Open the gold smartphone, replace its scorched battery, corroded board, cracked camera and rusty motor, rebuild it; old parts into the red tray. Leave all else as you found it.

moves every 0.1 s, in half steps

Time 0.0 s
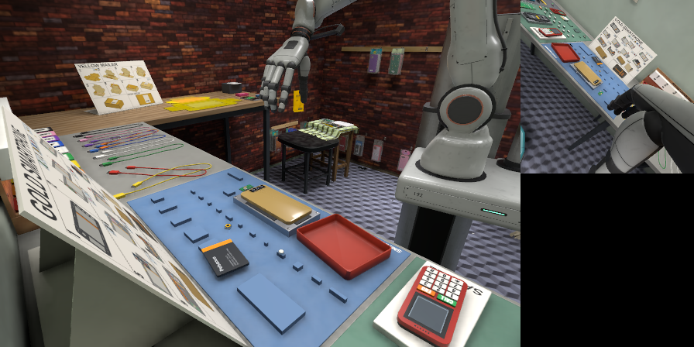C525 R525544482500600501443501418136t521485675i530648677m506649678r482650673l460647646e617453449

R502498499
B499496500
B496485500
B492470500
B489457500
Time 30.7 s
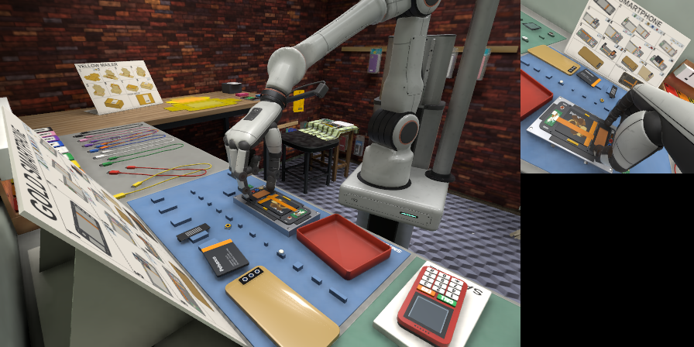C525 R498578401508599491422500437025t522536677i521603678m509562605r486557594l469555585e602474470

hold
Rt500506499
Rt500508499
Rt500504499
Rt500512497i501490498m500500499r500500498l501500498
Rt501521495i502481496m500499495r500500496l501501496
Rt502529492i503475494r500500496
Rm500500495r500500496l501501496
R499500498m500500495r500500496l501501496
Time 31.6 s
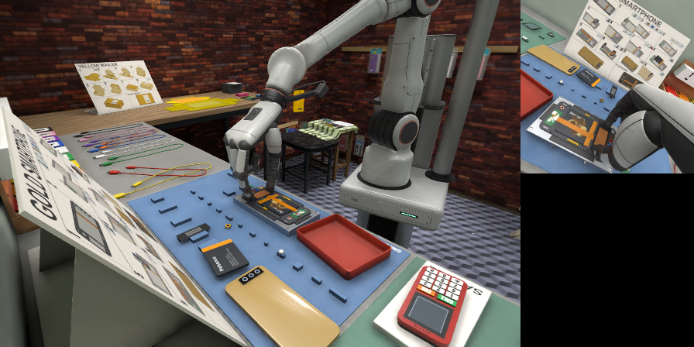C525 R498578401508599491422500437022t522536677i522598678m509561600r486557589l470556580e602474470

R499496498r500500496
R500492500m500500496r500501496l500501497
R500488500m500500496r500501496l500501497
R499482498
R497478500m500501496r499501496l500501497
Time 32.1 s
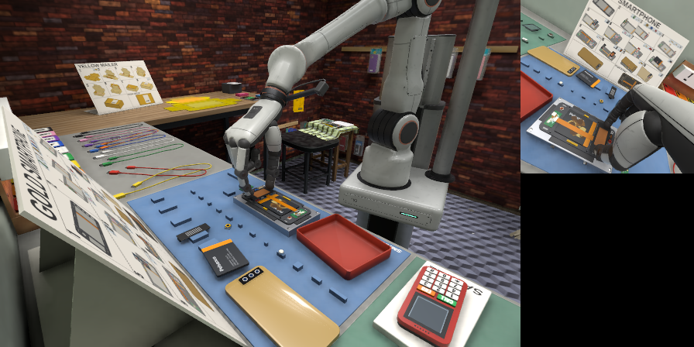C525 R497576400507599491422500437021t521538677i522599678m509562593r487558583l470558575e603474470

R500486500t502525493i502480495l500501497
R500488500t501517496i501487497m500501497r499501497
Rt501514497i501490498m500502498r500502498l500501499
R501498502
Rr500502499
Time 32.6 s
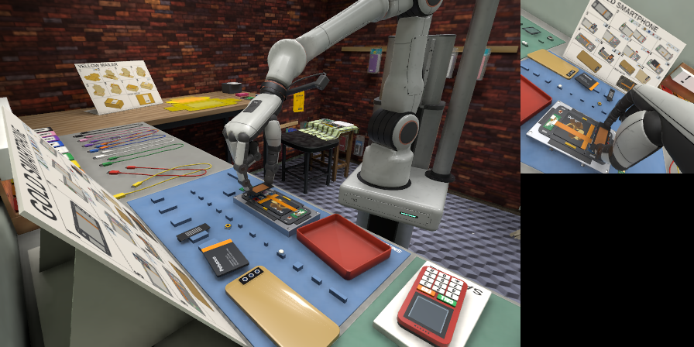C525 R497574400507599491422500437022t521539677i522600678m509564589r486560579l469560572e604474470

hold
R497498500
R483496493t501511497i501491498
R466494485t501510497i501492498
R444496475
R424498468t501509498i501492498
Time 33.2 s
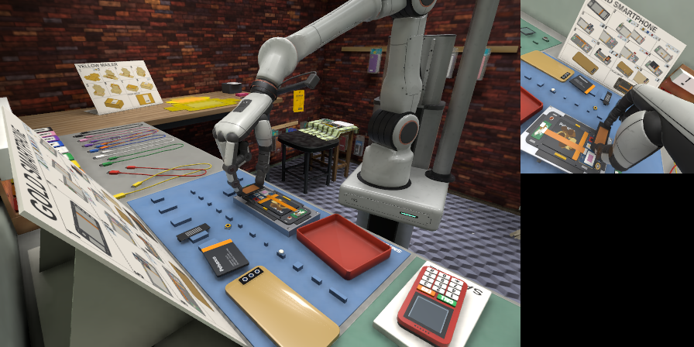C525 R490573397507599491423500437022t521539677i522601678m509564589r486560579l469560572e596474467

R412500462
R408500461t501511498i501490498
R407500459t501512497i501489498
R407500459t501514497i501487498
R420512466t501515496i501486497
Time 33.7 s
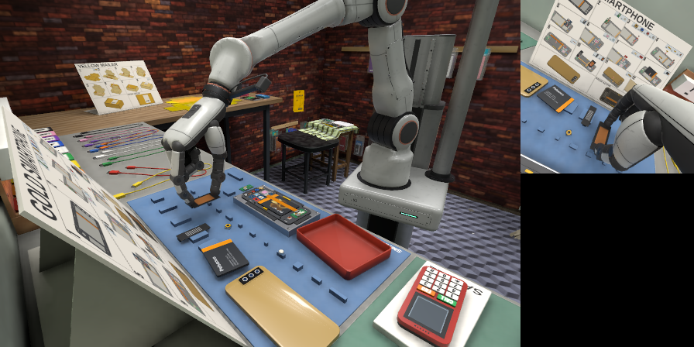C525 R465573386509599492423501437022t521539677i521601678m509564589r486560579l469560572e573480457

R435526471t502516496i502484497
R460532482
R483530493
R496520498
R500514500t501513497i501487497
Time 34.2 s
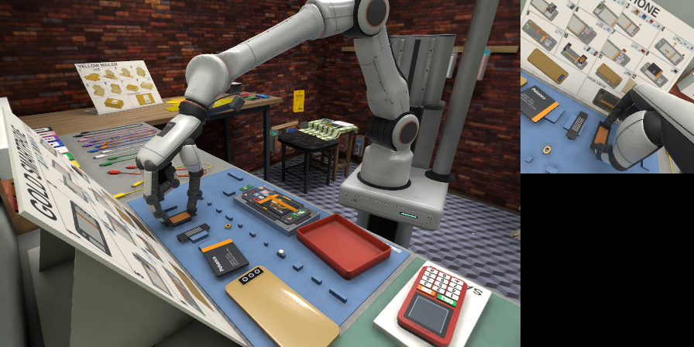C525 R455581382508599491423501437022t521540677i522601678m509564589r486561579l469560572e562486452

Rt501509498i501491498r499501500
Rt501507498i501493498
Rm500499501
Rt501509498i501491499
hold
Rt501505499i500493499m500499503r500499502l501499502
Rt501498499i500497499m500498510r500497509l502497507
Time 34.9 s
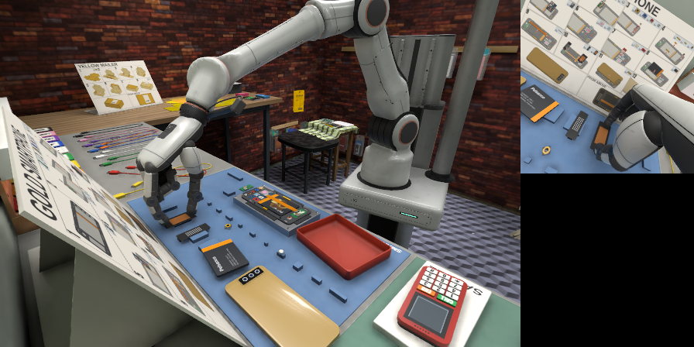C525 R455582382507599491422500437022t521539677i522601678m509563590r485561580l469560573e562486452

Rt500493500i499500500m500498512r500499509l502495508
R503500503t500492500i500501500m500499511r500499506l501498508
Rt500492501m500500503r500500503l500499505
Ri500501500m499501503r500500503
R501494502t500497500r500500503l500500502
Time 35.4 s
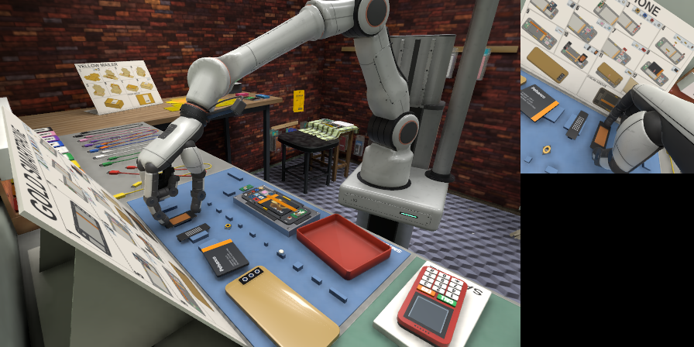C525 R455582382507599491422500437030t522530677i522602678m509561603r486558590l470555583e562486452

R501488502
R501482502t500501500r500499502
R501482502t500502500m500500501
R503488500r500499502
hold
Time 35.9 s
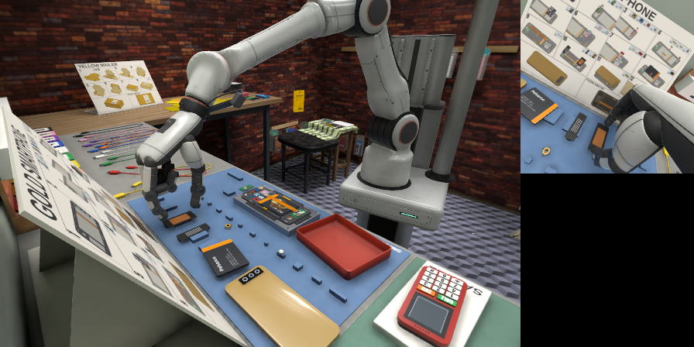C525 R455579382507599491422500437030t522530677i522602678m509561605r486557593l469556584e563485453

hold
R501498502
Rt500497500i500503500
R501492502t500492500i500508500
R501486502t500486500i500513500
R504480502500510500500t500485500i500514500
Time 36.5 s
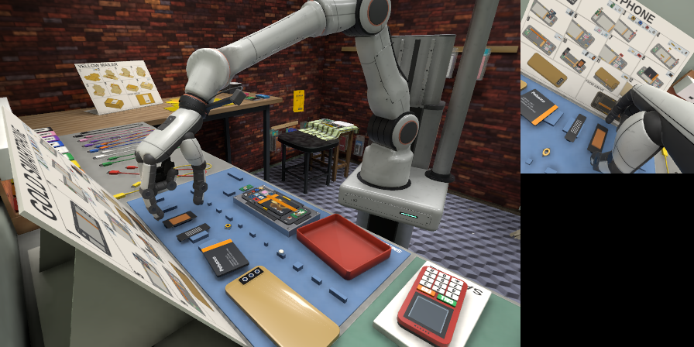C525 R455577382507599491422500438046t521520677i522613678m509561605r486557594l469556584e564485453

R511480504500522500500t500490500
R528482505500530500500
R541488507500534500500
R548494509501536502500
R550498509503536500500
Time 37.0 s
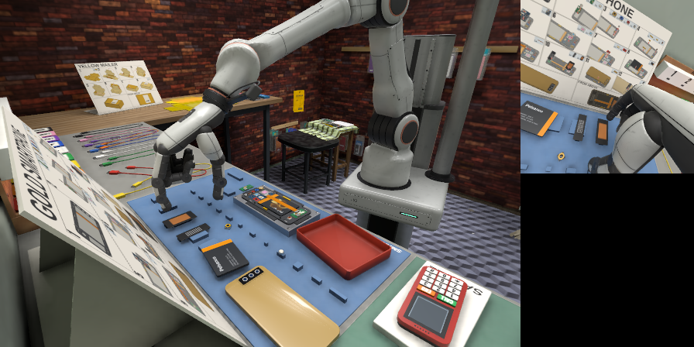C525 R464574383504599488407499464057t522513677i522620678m509561605r486557594l469556584e575480455

R553498510502536499500
R553498510502536499500
R552498511503534500500
R552500511503536500500
R550500509503536500500
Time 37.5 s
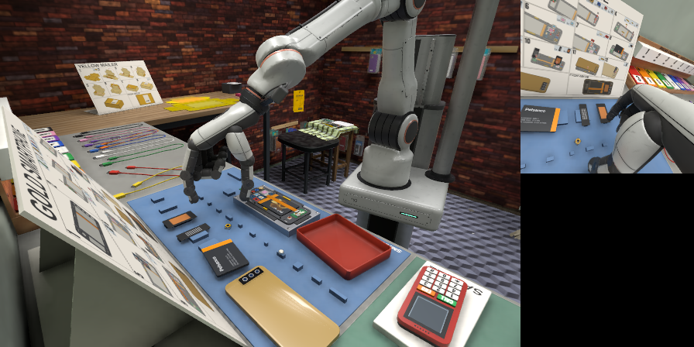C525 R477574386499599487400499498057t522513677i522620678m509561605r486557594l469556584e587476459

R552500508502536499500
R550500509502534499500
R550500509503534497500
R550500509503536497500
R550500509502536499500
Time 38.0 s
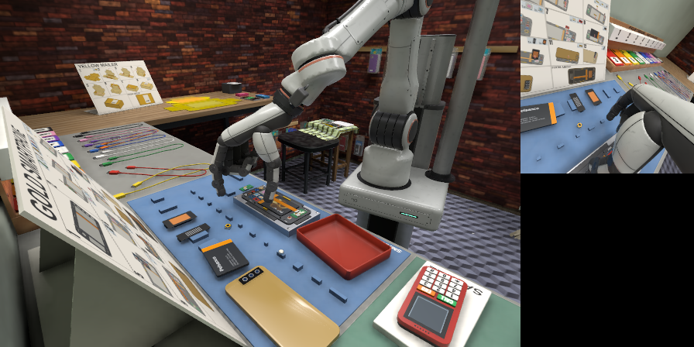C525 R490574388495599487405499531057t522513677i522620678m509561605r486557594l469556584e593475461

R552500511502536499500
R553500510503536497500
R552500508503534497500
R550500509500536497500
R548500509500536497500
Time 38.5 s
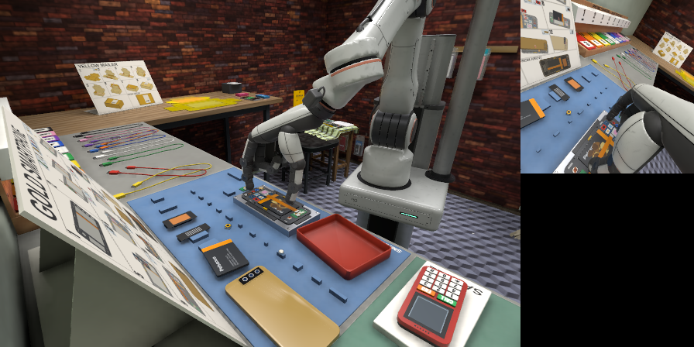C525 R504574391490599489421499562057t522513677i522620678m509561605r486557594l469556584e595475460

R541500507502534496500
R531502505502530496500
R521504503502522496500
R511502501502512499500
R504502502502504499500
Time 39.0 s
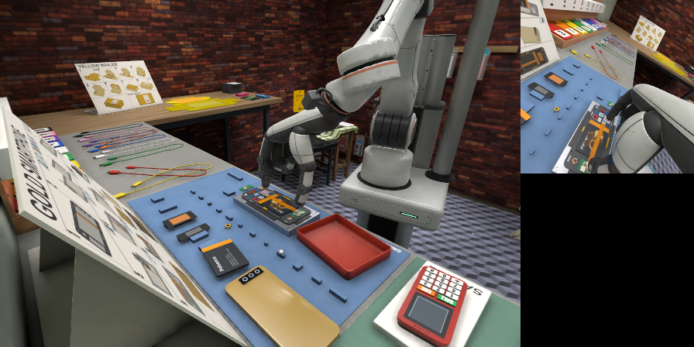C525 R510574391489599492436499577057t522513677i522620678m509561605r486557594l469556584e594475456

hold
hold
R500510500
R499520498500498497500
R498520501
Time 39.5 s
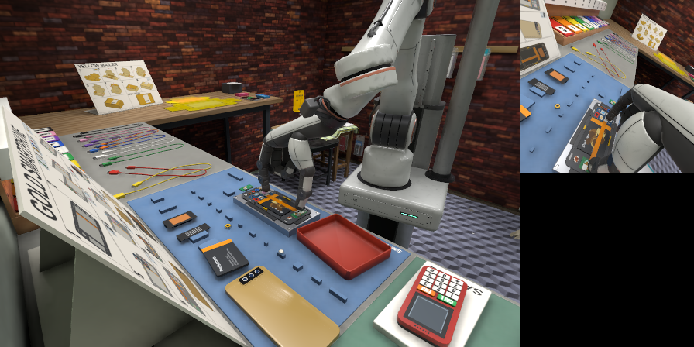C525 R510577391491599493435500576057t522513677i522620678m509561605r486557594l469556584e593476455

R500512503500500500500
R501506502
hold
hold
hold
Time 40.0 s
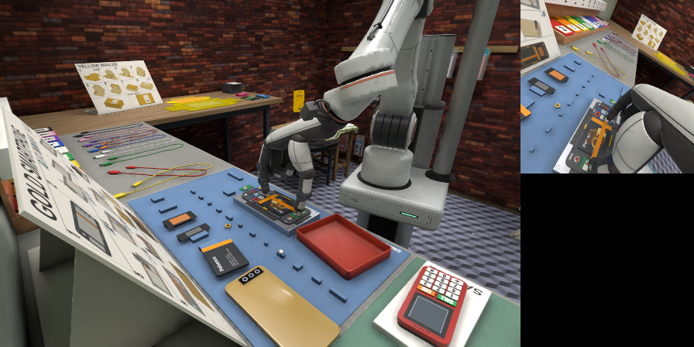C525 R510578391490599493435499576056t522513677i522620678m509561605r486557594l469556584e593476455

Ri499501500
hold
Rt500506500i500497500
Ri500495500
hold
Rt499504500i500495500
Rt500499500i500495500
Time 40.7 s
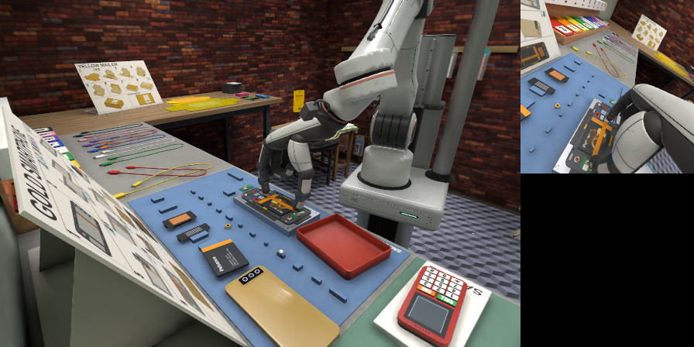C525 R510578391490599493435499576052t522517677i521619678m509561605r486557594l469556584e593476454

R501504502
Ri500495500
Ri500495500
Ri500495500
hold
Rt500503500i501496500r500500499
Rt500512499i501489499m500500497r500500497l501500498
Rt501522498i502480498m500499495r500500496l501501496
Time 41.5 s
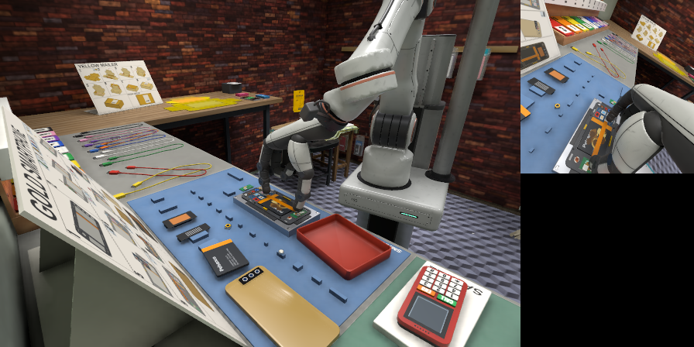C525 R510578391490599493435499576050t522517677i521615678m509562605r486557593l470556584e593476454

Rt501528496i502474497m500500495r500500496
Rm500500495r500500496l501501496
Rm501500495r500500496l501501497
Rm501500496r500501496l501501497
R501500502501500502500m500500496r500501496l500501497
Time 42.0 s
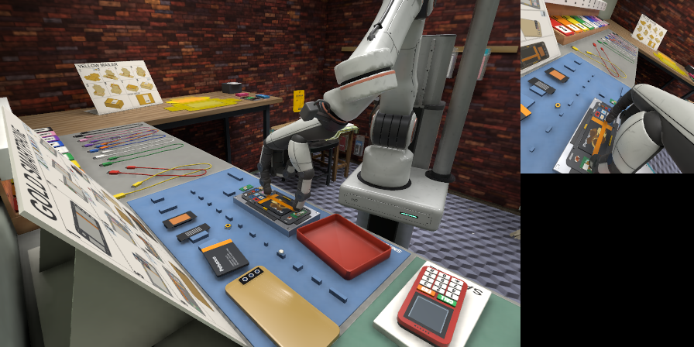C525 R510578391490599493435499576048t521518677i521613678m509561596r486557586l470557578e593476454

R501494502503500503500m500500496r500501496l500501497
R501492502504500505500m500500496r500501496l500501497
R501490502505500503500
R500492500m500501497r499501497l500501497
R500490500
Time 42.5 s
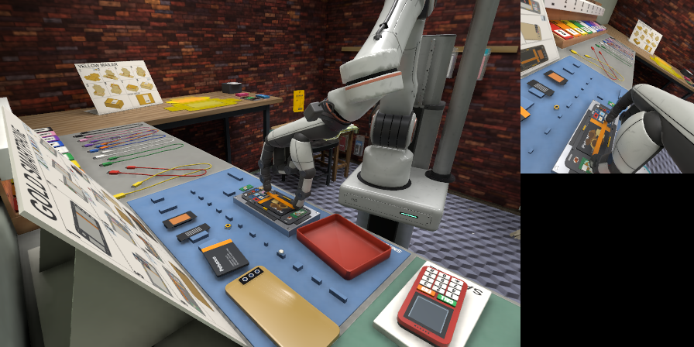C525 R510576391488599496435495576048t521519677i521613678m509562591r486559581l469559573e593476454

R500486503496500498500m500502498r499502498
R500482503495500497500
R500486503
R498494501499500498500
hold
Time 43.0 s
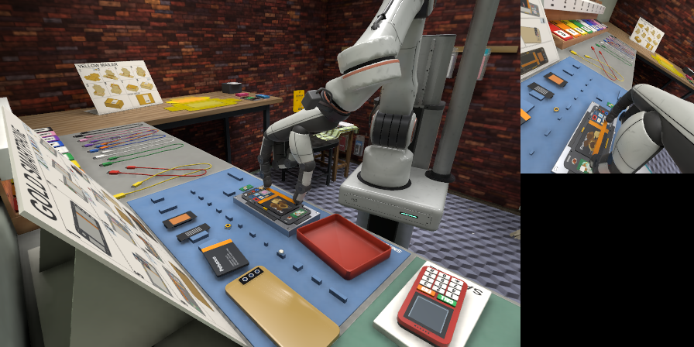C525 R510573391490599494435498576049t521519677i521613678m509564589r485560579l469560572e594476456

hold
R481500503t502524497i502478497r500501500
R457500503t501520498i501481498
R433500502t501518498i501484498
R416498504t501516498i501486498
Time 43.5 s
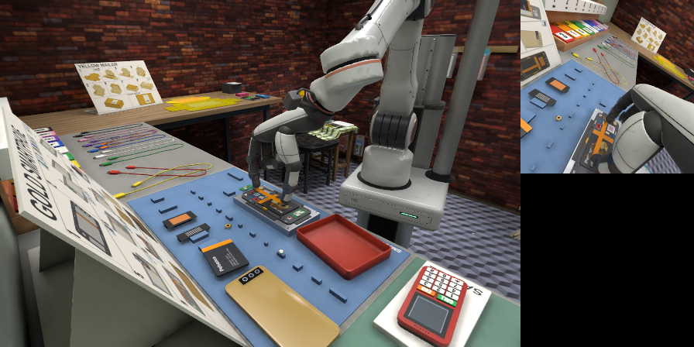C525 R501574391490599494435498576049t521519677i521614678m509564589r486561580l469560572e590477452

R405498506t501514499i502487499
R399498505t501513499i501488499
R396500505t501512499i501489499
R398504504498502504500
R412518505t501511499i501490499
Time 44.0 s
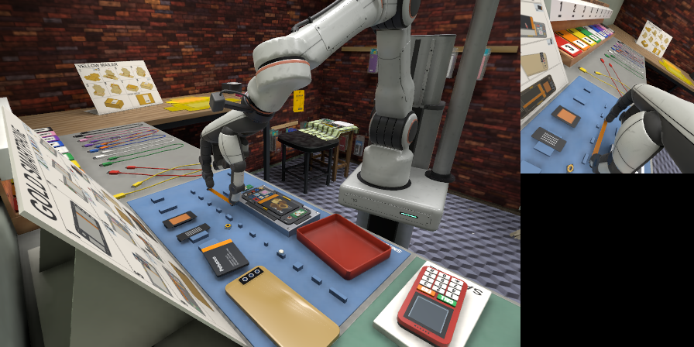C525 R474574392491599494436499577049t521519677i522614678m509564589r486561580l469560572e576482444

R427530505
R457536503
R484532500
R497524503t500510499
R501514502
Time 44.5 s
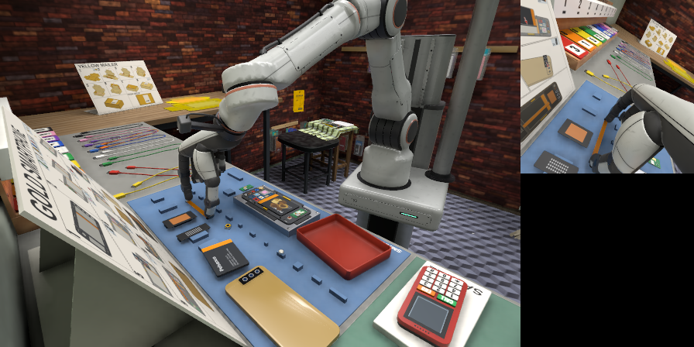C525 R463583393490599493436498577049t522519677i522614678m509564589r486561580l469560572e568487440

R501506502
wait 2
R503502500i501491499
Rt500507500i500494500m500499504r500499502l501499502
Rt500501500i500499500m500499508r500499505l501497507
Rt500496500i500503500m500499514r500497512l501498508
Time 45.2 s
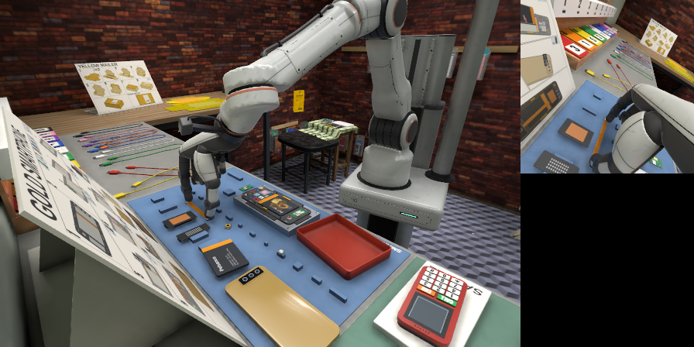C525 R463583393489599493436499577048t521519677i522615678m509563593r486560582l469558575e568487440

Ri500503500m499499513l501498509
Rt500495500i500503500
Rt500494500m500500503r500500503l501499504
hold
Rt500494500l500500501
R503496500
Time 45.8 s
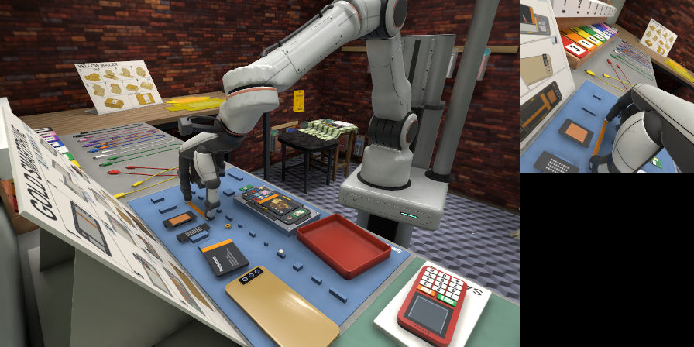C525 R463583393489599493436499577052t522516676i522617678m509562606r486557593l470556585e568487440

R503492500t500495500
R503486500
R501482502t500502500
R501486502
Rt500503500
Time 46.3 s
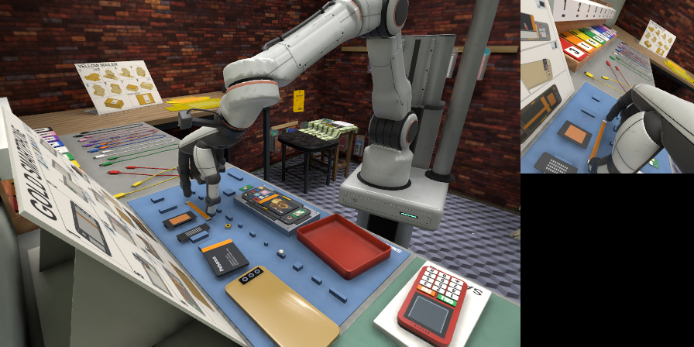C525 R463580393489599493436498577055t522514676i522618678m509562606r486557593l470556585e569486440

hold
hold
R501492502t500506500i500495500
R501486502t500511500i500489500
R508474501t500512500i500489500
R523470499t500506500i500495500m500500499r500500499l501500499
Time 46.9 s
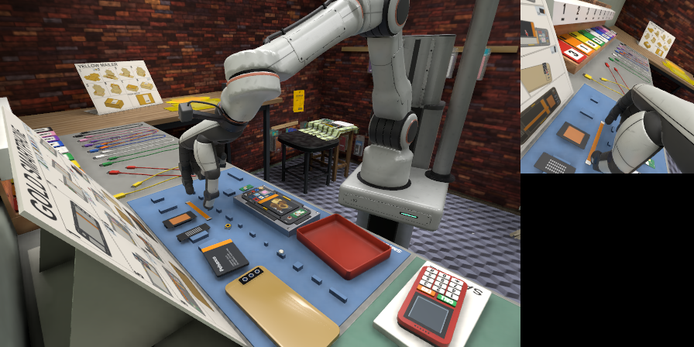C525 R464577393489599493436498577037t522526677i522607678m509562606r486557593l470556584e570486441

R550474497t500499500i500498500r500500501l501500500
R574486494499500498500t500498500i500499500
R588492492t500509499i501489498m500500498r500500498l500500499
R593496491t500502500i500499500m500500501r500499500l500500501
R596498491t500506499i500495499m499500500r500500499l500500499
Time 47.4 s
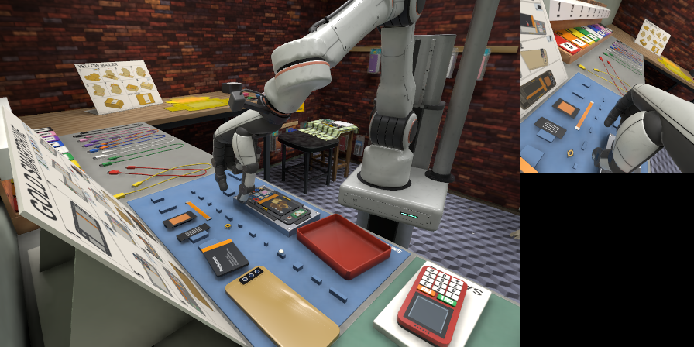C525 R485574390489599492436499577031t522529676i522602678m509562605r486557593l470556584e581480446

R594500493499500498500t499498501i499505501m500500501r500500501l500500501
R587500494
R577500494m500500501
R557500496t500499500
R537502497499498498500
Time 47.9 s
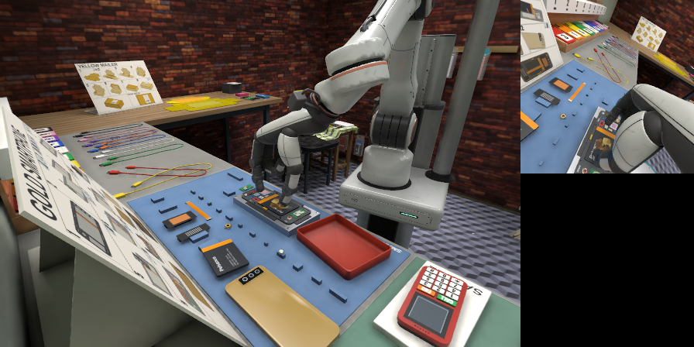C525 R505574389488599492436499577034t521528677i522605678m509562606r486557594l469556585e591477453

R518502500
hold
hold
hold
R501510502
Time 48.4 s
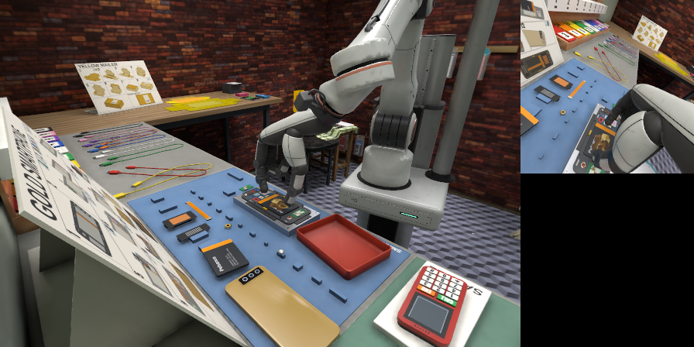C525 R506575388489599491435500576035t521528677i522605678m509562606r486557594l469556585e592476454

R501520502
R501522502
R500512500
hold
R501502502
Rt501500500
hold
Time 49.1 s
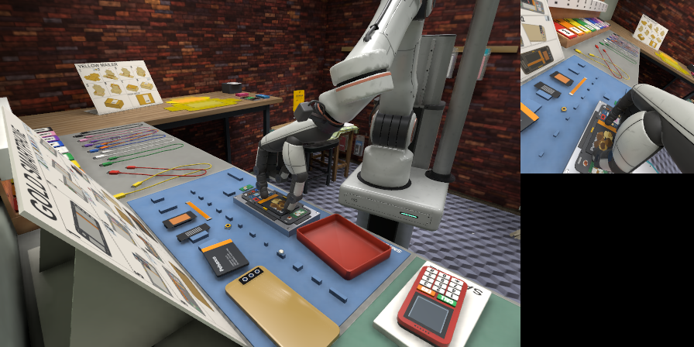C525 R507578388489599491435500576034t521528677i522605678m509562606r486557594l469556585e591476452

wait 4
Rt501506500i500494500
Rt500506500
hold
Rt500500499i500498500
Rt500505499i500494499m500500499r500500499l501500499
Rt501510498i501489498m500500496r500500496l501500496
Rt501514498i501486497m500499495
